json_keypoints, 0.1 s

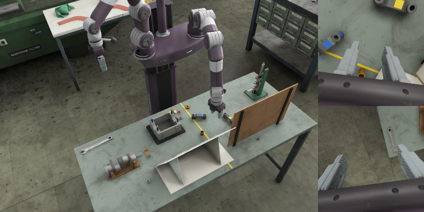R 114 -456 502, 0 0 -100, 99 -14 0, 94. L 457 85 111, -4 13 -99, 97 26 0, 44. Base. Camera 1290 -641 1364, -63 26 -73, 45 89 -7
{"right": {"points": [114.1, -456.0, 622.1, 57.1, -447.9, 502.3, 170.0, -463.5, 501.8]}, "left": {"points": [461.6, 68.9, 229.6, 487.7, 93.0, 110.6, 426.0, 76.7, 110.9]}, "base": [0.0, 0.0, 0.000]}

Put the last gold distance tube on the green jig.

{"right": {"points": [113.8, -456.3, 621.8, 56.9, -448.3, 502.0, 169.8, -463.9, 501.6]}, "left": {"points": [471.1, 16.6, 207.7, 497.9, 34.8, 87.8, 438.3, 11.6, 88.0]}, "base": [0.0, -0.1, 0.000]}
